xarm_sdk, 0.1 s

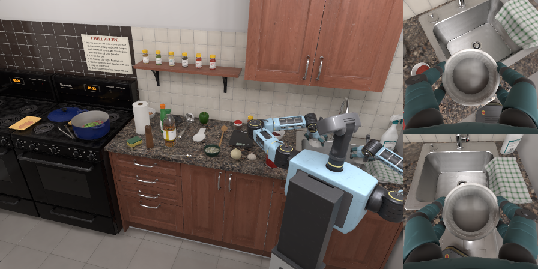R 564 36 203, 66 33 -68, 46 -89 2, 78, tips 18 -47 131, 19 48 131, -19 46 131, -19 -45 131. L 544 288 208, 62 0 -79, -1 -100 0, 75, tips 19 46 131, 19 -45 131, -19 -45 131, -19 45 131. Base. Camera -1042 -330 1161, 60 61 -51, 71 -70 0
right.set_servo_cartesian([563.8, 35.8, 202.6, 178.4, -47.2, 28.6])
right.set_gripper_position(596)
right.move_thumb(18.3, -46.6, 130.9)
right.move_index(18.6, 47.9, 131.2)
right.move_middle(-18.6, 45.8, 131.2)
right.move_ring(-18.6, -45.2, 131.4)
left.set_servo_cartesian([543.9, 288.3, 208.2, -179.8, -38.1, -0.7])
left.set_gripper_position(574)
left.move_thumb(18.7, 46.3, 130.6)
left.move_index(18.6, -45.3, 131.0)
left.move_middle(-18.6, -45.1, 131.4)
left.move_ring(-18.6, 45.0, 131.4)
base.move(0.0, 0.0, 0.0)

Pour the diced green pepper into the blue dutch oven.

right.set_servo_cartesian([567.6, 31.2, 193.0, 178.4, -47.3, 28.6])
right.set_gripper_position(482)
right.move_thumb(18.6, -14.6, 126.8)
right.move_index(19.6, 2.9, 122.2)
right.move_middle(-17.6, 1.8, 120.2)
right.move_ring(-17.6, -1.2, 120.4)
left.set_servo_cartesian([543.2, 288.1, 209.2, -179.8, -38.2, -0.6])
left.set_gripper_position(460)
left.move_thumb(18.4, 13.6, 125.7)
left.move_index(18.6, 1.7, 119.0)
left.move_middle(-18.6, 2.9, 118.4)
left.move_ring(-18.6, -2.9, 118.4)
